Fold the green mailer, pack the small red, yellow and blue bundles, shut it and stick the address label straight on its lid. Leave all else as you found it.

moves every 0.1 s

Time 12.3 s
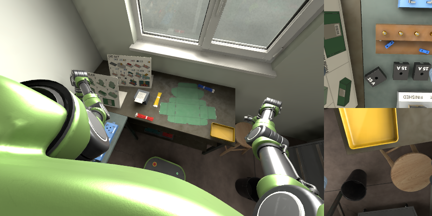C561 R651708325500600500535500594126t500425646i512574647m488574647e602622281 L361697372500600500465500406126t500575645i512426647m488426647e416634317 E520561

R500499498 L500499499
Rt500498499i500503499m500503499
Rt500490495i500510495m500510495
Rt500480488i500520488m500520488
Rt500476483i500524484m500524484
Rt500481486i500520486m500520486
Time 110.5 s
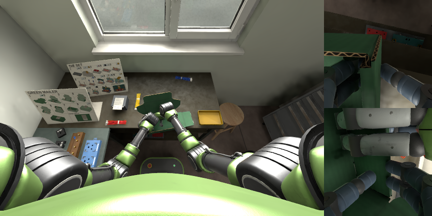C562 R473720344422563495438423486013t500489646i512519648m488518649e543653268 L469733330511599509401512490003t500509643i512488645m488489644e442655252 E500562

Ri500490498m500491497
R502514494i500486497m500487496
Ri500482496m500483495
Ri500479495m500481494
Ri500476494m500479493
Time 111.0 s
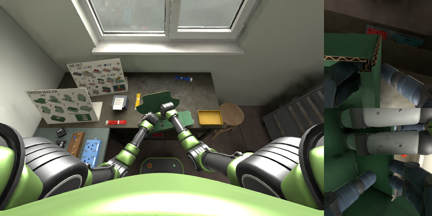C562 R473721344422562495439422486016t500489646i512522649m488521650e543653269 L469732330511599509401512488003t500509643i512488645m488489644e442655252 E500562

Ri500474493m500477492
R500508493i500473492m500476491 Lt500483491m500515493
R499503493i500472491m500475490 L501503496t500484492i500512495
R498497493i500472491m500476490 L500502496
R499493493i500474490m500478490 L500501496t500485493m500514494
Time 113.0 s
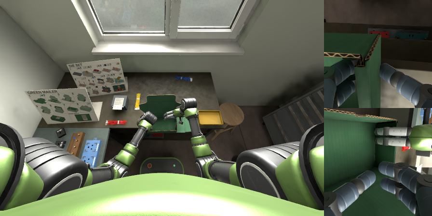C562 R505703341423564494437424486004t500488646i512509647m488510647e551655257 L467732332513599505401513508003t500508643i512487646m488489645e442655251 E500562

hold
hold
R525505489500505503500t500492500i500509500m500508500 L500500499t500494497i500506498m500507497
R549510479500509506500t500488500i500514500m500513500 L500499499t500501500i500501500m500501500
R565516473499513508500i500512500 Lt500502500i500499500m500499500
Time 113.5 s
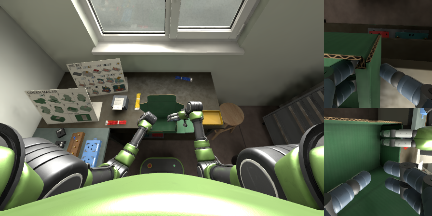C562 R513705338422562498439422489016t500482646i512516647m488516647e552655251 L467732332513599505401513508005t500509643i512486646m488488645e442655251 E500562

R565519474498514509500 L500498499t500502500i500497500m500498500
R562525474497515509500 L500497499t500503500i500496500m500496500
R559532473498515508500 L500496500t500510501i500492500m500491500
R555540470498515507500 L500496500t500520502i500484501m500483501
R551546467499515506500 L500496499t500526502i500478500m500476501
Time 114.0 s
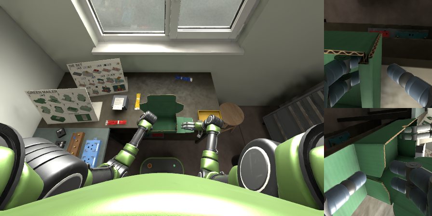C562 R541718326415550515450414505029t500476646i512523647m488523647e549655241 L467731332513599505401513508032t500524645i512474647m488475646e442655251 E500562

R544550466500515505500 L500497499t500529501i500473500m500472501
R537551468500514504500 Lt500529501i500472500m500471500
R532554472500514504500 Lt500526501i500471500m500471500
R529555479500514505500 L499500501501500500500t500520500
R524552491500514506500 L496499508503497503500t500514499i500487499m500487499
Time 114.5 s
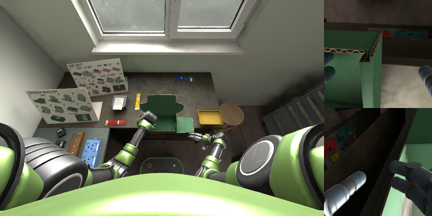C562 R557741315416543534460410515029t500476646i512523647m488523647e547655244 L467730333513599506401512508110t500563646i512436647m488436647e442655251 E500562

R518544503501513506500 L493499516505493506500
R511531513501510504500 L492499523507490508500
R506519519501507502500 L491499525508490509500
R502509524 L490499525508490509500
R499503526 L490499523508490509500
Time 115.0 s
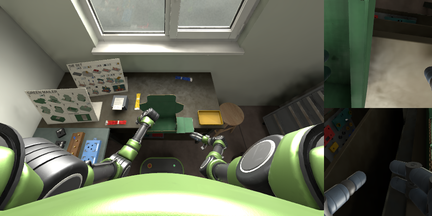C562 R561752322419537545467407518030t500476646i512523647m488523647e556655254 L463730343499599517400500495119t500569645i512432647m488432647e445655257 E500562

R499500520 L493504516
R499499511 L497510508503496503500
L499514502
L499515499
R500500500 L499514497
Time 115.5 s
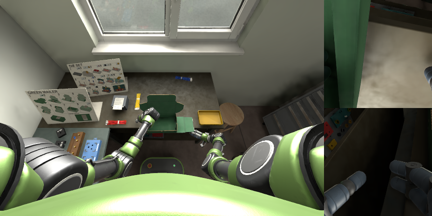C562 R561752327419538545467407518029t500476646i512523647m488523647e559655258 L462733347497598521400499490120t500569645i512431645m488432646e447655262 E500562

Li500501501
Li500502502
L500511498
hold
Li500503503
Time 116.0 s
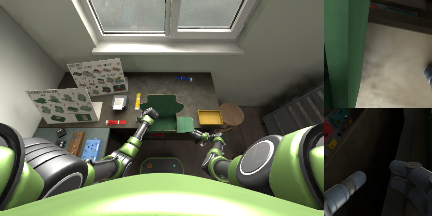C562 R561752327419538545467407518029t500476646i512523647m488523647e559655259 L462733347500598521400502490120t500569645i512431645m488432646e446655261 E500562

hold
hold
R501500501
Li500503502
hold
hold
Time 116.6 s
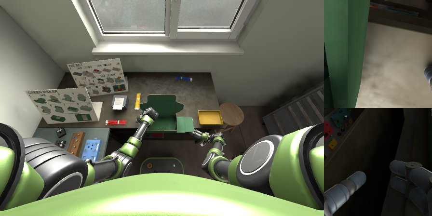C562 R561752327419538545467407518029t500476646i512523647m488523647e560655259 L462733347500598521400502491120t500569645i512431646m488432646e446655261 E500562

R500484501498500498500 Li500504502
R499467501497500495500
R498454500497500494500
R495451499497499494500
R491451500497496494500
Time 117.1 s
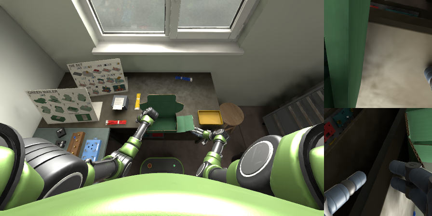C562 R560737327422545542460411521029t500476646i512522647m488523647e551655249 L462733347500598521400502491119t500569645i512431646m488432646e446655262 E500562

R487452503497491494500
R482455507499485494500
R477458511500480495500i500502500
R472463513502478495500
R468467514503478496500 Li500504502
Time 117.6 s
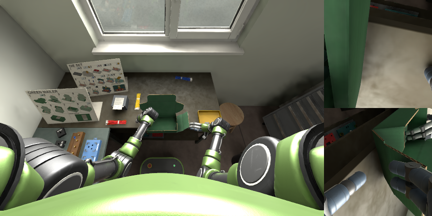C562 R551719330419553522447416510029t500476646i512522646m488523647e549655244 L462733347500598521400502491119t500569645i512431646m488432646e446655261 E500562

R463471515504478496500
R460476514504479496500i500502500 Li500505503
R459485510503483495500
R460495506502489493500
R463506503501495488500i500502501
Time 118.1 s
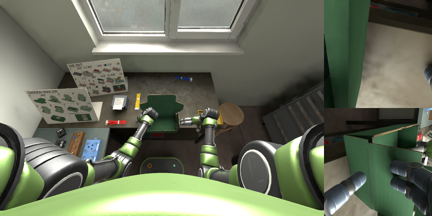C562 R536711334419559505441420493029t500476646i512523646m488523647e551655247 L462733347500598521400502491119t500569645i512432647m488432646e446655261 E500562

R469516501501499485500i500502501 Li500505502
R480525500
R490531500500501498500
R499531500499500511500
R505526500499499520500i500496500
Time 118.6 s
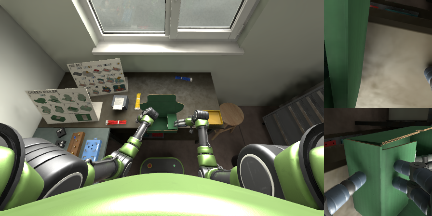C562 R528722334422563503437423492033t500476646i512528648m488525647e552655246 L462733347500598521400503490120t500569645i512431647m488432646e447655262 E500562

R506517501499499518500i500495499 Li500506502
Ri500493499m500497500
R503504500500500503500i500492498m500495499
Ri500490498
Ri500489498m500493499
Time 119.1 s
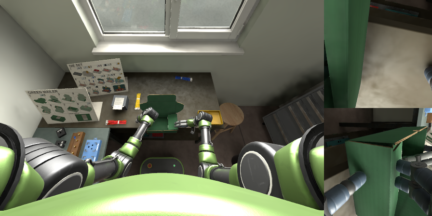C562 R528724334415553503447415492035t500476646i512529648m488527647e552655250 L462733347500598521400502490120t500569645i512431646m488432646e447655262 E500562

Ri500487497m500492498
R500503499500501495500i500486497m500491499 Li500507502
R498505498500501486500i500486496m500491498
R495506497500502477500i500485496m500490498
R493508496500503472500i500485496m500490498 Li500507503
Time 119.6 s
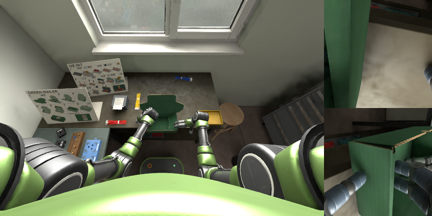C562 R527724334425566504434426492032t500476646i512525646m488524647e552655247 L462733347500598521400502490119t500569645i512432646m488432646e446655262 E500562

R493509496501503471500i500485497
R493510498501503471500i500487497
R494509499501503471500 Li500507504
R495509500500503471500i500492498 Li500508504
R495510501500502471500i500494499m500499500
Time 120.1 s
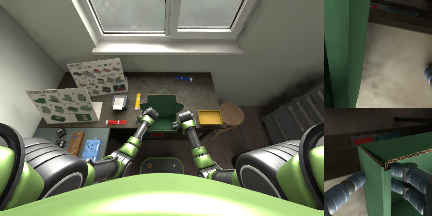C562 R525728333460591507408460495024t500476646i512517645m488517645e553655246 L462733347500598521400502491119t500569645i512431647m488432646e446655262 E500562

R495512501500502471500i500497499m500501500
R495510502501502476500t500500499i500498500m500504501
Ri500500501m500505501
Ri500501501 Li500508503
Ri500502501m500503501
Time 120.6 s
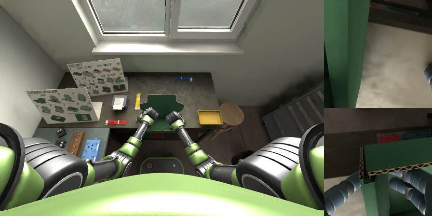C562 R524731333484598508401485497027t500475645i512518646m488522646e552655252 L462733347501598521400503491119t500569645i512431647m488432646e447655261 E500562

R501501500i500502500
Ri500502500m500501500
Ri500502501
Rt500499501m500495500
R503502501
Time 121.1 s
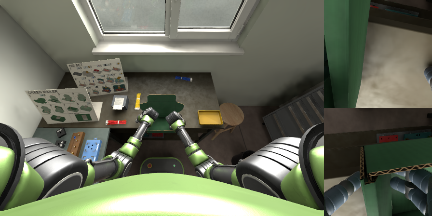C562 R524731333484598508401484497030t500475645i512522647m488522647e552655252 L462733347501598521400503491119t500569645i512432647m488432646e446655261 E500562

R505502501m500495500 Li500509503
R506502501t500507498i500494498m500496498
R506502501t500517494i500487496m500489496
R506502501t500525489i500480492m500481492
R507502500i500479492m500480492
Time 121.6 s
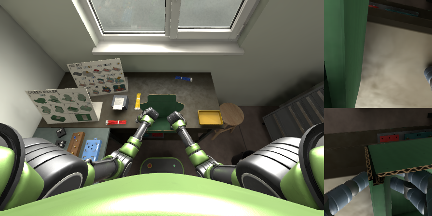C562 R525732333484598508401484497020t500483643i512521646m488520646e552655252 L463733347501598521400503491120t500569645i512430646m488432646e447655261 E500562

Rt500520491i500477491m500478491 Li500510503
R505501499t500518492i500478492m500479492 Li500511503
R504501499500500502500t500517492 Li500512503
R503500500500499506500t500517492i500486495m500486495
R502499500500499509500t500516493
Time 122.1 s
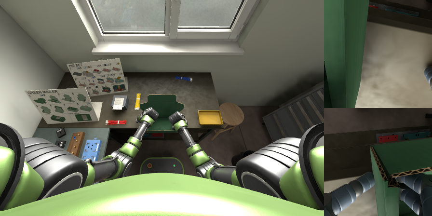C562 R527732333480598508402480497004t500489641i512510644m488510643e552655250 L462733347500598521400502491120t500569645i512431646m488432646e446655261 E500562

R502499500500499512500i500488496m500488496 L499510497i500512504
R502499500500499513500i500487495m500486495
R502499500500499512500i500486495 Li500513504
Rt500516493i500485494m500485494
R501499500500500504500 Li500513505
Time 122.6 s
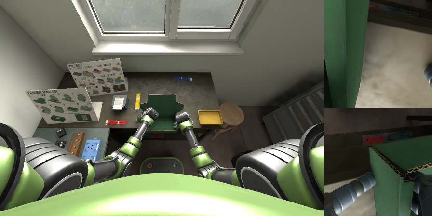C562 R527732333465593508406465495004t500490642i512511645m488511645e553655247 L462733347500598521400502490120t500569645i512431646m488432646e446655261 E500562

Ri500484493m500484493 Li500514505
hold
Rt500517492i500483492m500483492
Lt500499500i500513504m500501500
R500500500500500498500t500514494i500485494m500485494 L499503498t500491500i500513501m500510500
R499500500500500494500t500512495i500487494m500487494 L499491498t500488500m500512500
R499501500500500491500t500510496i500488495m500488495 L499478498t500488500m500512500
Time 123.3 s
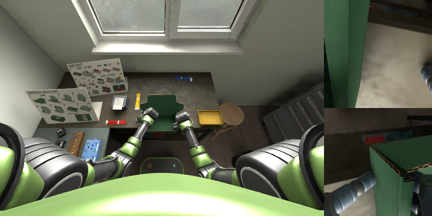C562 R527732333467594508406467496004t500490642i512511645m488511646e553655247 L462732346499598521400501490106t500561646i512435646m488440647e446655261 E500562

R499501500500501490500t500509496i500489495 L499468499t500489500i500513501m500512500
R499502500500501489500t500509497i500489496m500489496 L500463499t500488500i500511500m500512500
R499502499500501489500t500508497i500490496m500490496 L500463499t500488500i500510499m500512500
R499503500500500489500 L500470499t500488500i500511500m500512500
R499503500500501489500i500491496m500491496 L500480500t500488500i500511500m500512500
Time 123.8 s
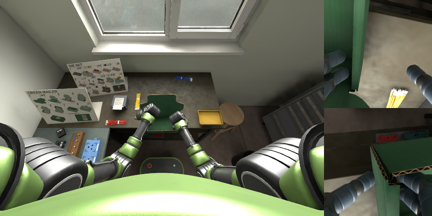C562 R527732333480598508402481497004t500489643i512511645m488511645e552655250 L462719346495598521401497490074t500545646i512452647m488456647e446655259 E500562

R499503500500501491500t500508497i500491497 Lt500488500i500512500m500512500
R500503500 L500496500t500495500i500512500m500505500
R500503500500500498500 Lt500495500i500510500m500505500
Lt500497500i500505500m500503500
Li500501500m500502500
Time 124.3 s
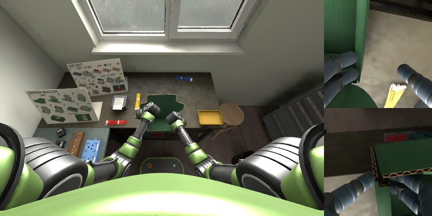C562 R527732333490599508401490497004t500489643i512510645m488510645e551655252 L462716347495598520401497490048t500533646i512466647m488468647e446655259 E500562

Lt500495499i500503499m500503499
hold
Lt500494499i500506499m500505499
R501503499 L499500498t500502500i500504500m500500501
Ri500492497m500492497 Li500505500m500500501
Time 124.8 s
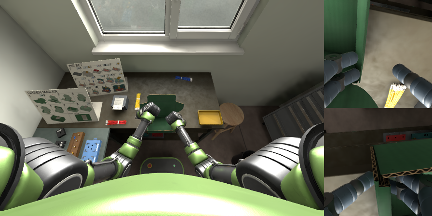C562 R526732333490599508401490497004t500489643i512510645m488510645e551655252 L462716346495598521401497490041t500527645i512467646m488470646e446655259 E500562

hold
Li500505500
Li500506500
hold
Li500507499
Rt500511495i500489496m500489496 L501500499t500496500i500503499m500506499
Rt500517491i500485493m500485493 L509499499499501497500t500489500i500501499m500513499
Rt500518490i500484492m500484493 L519497499499502493500m500506500
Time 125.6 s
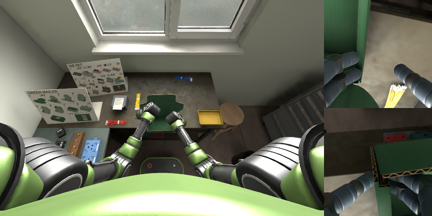C562 R527732333490599508401490497004t500489643i512510645m488510645e551655252 L463716346496598520401498490039t500527645i512469647m488473647e446655259 E500562

Rt500518491i500483493m500483493 L528494500499503488500t500489500m500498500
L535493500499504485500t500489500
L539494501498504483500t500498499i500503500m500505499
L543495501498504481500t500492496i500511498m500516497
L551497501497505476500t500496501i500508501m500509500
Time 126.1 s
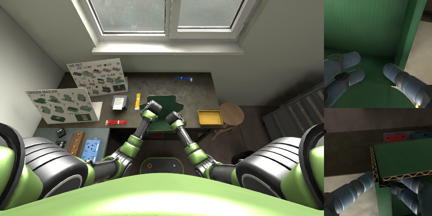C562 R527732333490599508401490497003t500490642i512510645m488510645e551655252 L478713346517597517402519495022t500515644i512472646m488479646e447655260 E500562

L560499500497506471500t500499502i500511501m500511501
L567500500497506467500t500500502i500510501m500502501
L569501500497506465500i500512500m500505500
L564501501497506467500t500492497i500505498m500505498
L555500502497505472500t500483492i500509495m500513495
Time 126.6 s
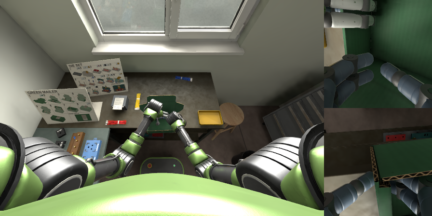C562 R527732333490599508401490497003t500490642i512510645m488510645e551655252 L506713346560579510420560501006t500511645i512487647m488488646e448654264 E500562

L542500502498504479500t500499499i500502499m500501499
L530500501498502485500t500496498i500507498m500504498
L519502500499501490500t500509504i500498503m500496502
L512506499t500506503i500496502m500496502
L509511499t500499500i500500501m500502500
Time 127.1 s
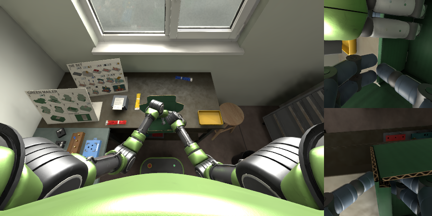C562 R527732333490599508401490497003t500490642i512510645m488510645e551655252 L520714347576565505435576502001t500508644i512489646m488491646e450653267 E500562

L507515499t500503501i500499501m500498501
R501503499 L504515499t500497499i500504499m500503499
L501513499t500504502i500501501m500498501
R501504500500499501500 L498511499
R501505501 L496513499500500500500
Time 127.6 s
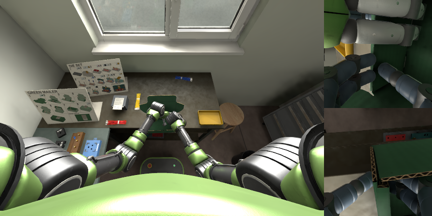C562 R527732333489599508401490497003t500490643i512510645m488510645e551655252 L522719347577564505436577502004t500510645i512488647m488489646e451653269 E500562

R501505502500499501500 L496515499
L496516499
L497515498i500510498m500507499
Li500514496m500511497
Li500518495m500515496
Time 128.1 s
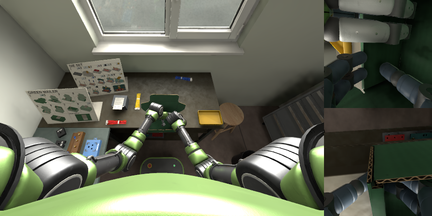C562 R527733334488599508401489496003t500489643i512510645m488510645e551655253 L520721348578562506438578503015t500511646i512477650m488479650e451653270 E500562

Li500521494m500518495
Li500523492m500520494
Lt500502500i500524491m500520493
R500504502500500501500t500516492i500484492m500485493 L501506498t500511500i500516492m500511494
R501503502t500515493i500485493m500486494 L503500499t500519500i500506493m500501495
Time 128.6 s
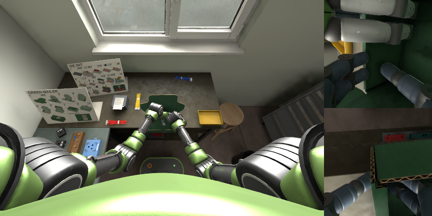C562 R527733335488599508401489496003t500490642i512510645m488510645e551655253 L521720348579561506438579503015t500514646i512481648m488482648e451653269 E500562

R501501502500499502500 L504494499t500520500i500498495m500493496
R502500502 L503488499i500494496m500488497
R501500504t500513494i500485493m500486494 L495480499i500490500m500487501
R501499508 L482478497i500488503m500490503
R500500516500501500500 L466477494i500490504m500493503
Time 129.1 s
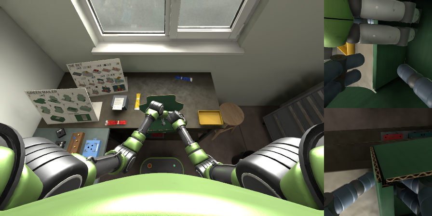C562 R527732335486599508401487495004t500490642i512510645m488511645e551655252 L519715346577564505436577502044t500534646i512474644m488470645e449653266 E500562

R499500524i500486493 L450478492
R499500529 L441478492
R499500532500501500500 L436478492
R499500533500502500500 L434479494501500501500
R499500533 L431481498502501502500
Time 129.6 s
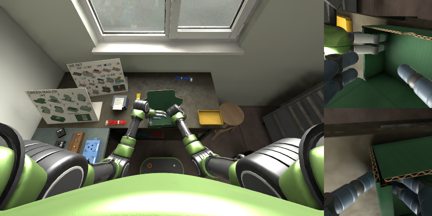C562 R527732347486599508401487496003t500490642i512510645m488511646e547654264 L495706344577564506436577502049t500534646i512468647m488467647e443655256 E500562

R499500532 L428485503503501503500
R500500532500501500500t500512495 L425487508503501505500
R500500530500502500500 L423489511503501506500
R500500526 L422489513503501507500
R500500518 L422489513503501507500
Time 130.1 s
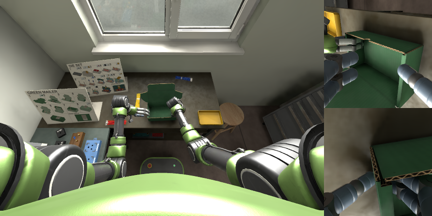C562 R527732361486599508401487498004t500490642i512510645m488511646e543651277 L462700347573568507431572506049t500534646i512468647m488467647e441655256 E500562

R500500509 L422489513502501507500
L438492510501501506500
L463495505
hold
hold
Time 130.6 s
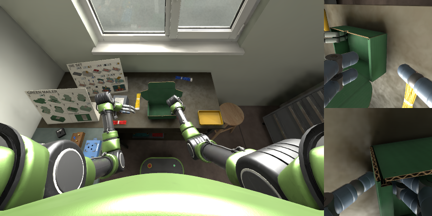C562 R527732363487599508401487499004t500490643i512510645m488511646e543650279 L440697351568573508427568508049t500534646i512468647m488467647e438654262 E500562

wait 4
L501499500
hold
hold
hold
R508500498 L486511496495482503500
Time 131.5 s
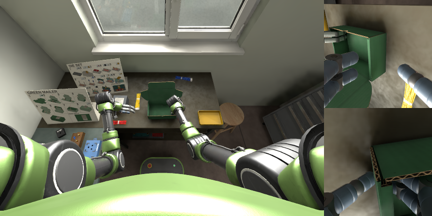C562 R527732363487599508401487499004t500490642i512510645m488511646e542650279 L440697351568573508426567508049t500534646i512468647m488467647e438654263 E500562

R515500497500501500500 L472523493489464506500
R521500496500502500500 L461532490485451508500
R522500495 L459534490484447508500
R523500495500502500500 L458535491485447509500
R522500495500502500500 L459536492485447510500
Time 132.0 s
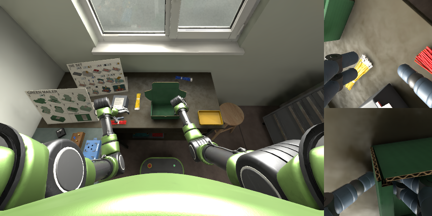C562 R534732362487599508401487500004t500490642i512510645m488511646e545651277 L424709349547583531435556449049t500534646i512468647m488467647e439655259 E500562

R518500497 L458536492485447511500
R514500497 L459534493484448511500
R508500498500501500500 L461527493482449511500
R504500498 L466517494482454510500
L477508495487468507500
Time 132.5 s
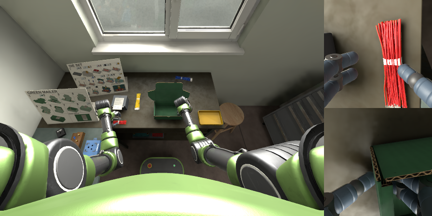C562 R540732361487599509401487502004t500490642i512510645m488511646e547652275 L406723346508595529486530406049t500534646i512468647m488467647e435654266 E500562

L488502497493483504500
hold
hold
hold
hold
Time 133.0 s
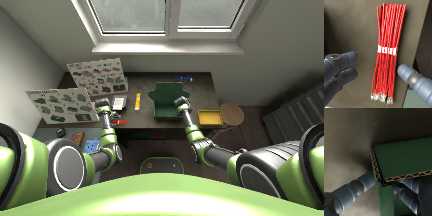C562 R540732361487599509401487502004t500489643i512510645m488511646e547652275 L403724345500597524500524403049t500534646i512468647m488467647e434653269 E500562

Rt500506498i500493497m500492497
Rt500500501i500499500m500499500
Rt500499500i500501500m500501500
Rt500497500i500503500m500503500
Rt500496500i500504500m500504500
Rt500490501i500510500m500510500
Rt500481502i500518501m500518501
Ri500517501m500517501
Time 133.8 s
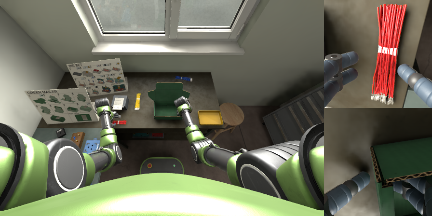C562 R540733361487599509401487503026t500478644i512521646m488521646e547652275 L403724345501597524500524403049t500534646i512468647m488467647e434653269 E500562

Rt500488501
Rt500492501i500506500
Rt500494501
Rt500494501
R501499499t500494501
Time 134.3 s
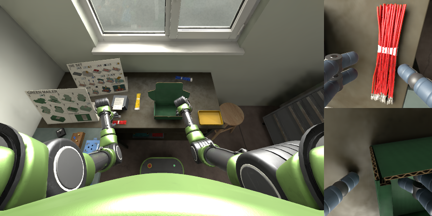C562 R540732361487599509401487503049t500467645i512533647m488533647e547652275 L403724345501597524500524403049t500534646i512468647m488467647e434653269 E500562

R501495499
R501486499 L501501499499500500500
R501474500t500499500 L500504500498500500500
R500464500t500502500 L499509500495499500500
R500460499t500503500 L497515501492497499500
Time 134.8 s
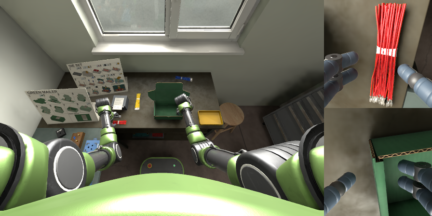C562 R540723361487599509401487503052t500463646i512533647m488533647e547652273 L403726345500598520500520402049t500534646i512468647m488467647e433652271 E500562

R507459496499500505500 L497518501489497499500
R521461492496500512500 L498518501488498500500
R540462486495500522500 L500514501488499500500
R556463479496498531500 L501511500489500500500
R566463473502496536500 L501508499492500500500
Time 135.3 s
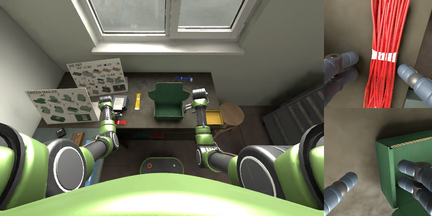C562 R553706355460592504408460503050t500465646i512533647m488533647e553653268 L402733346501600503503503400049t500533645i512468647m488467647e429648284 E500562

R570462471510494536500 L501507499495500501500
R558469475513494529500 L501506498t500501500
R535480485 L501506498499500500500
Li500499500
R502498499 Lt500502500
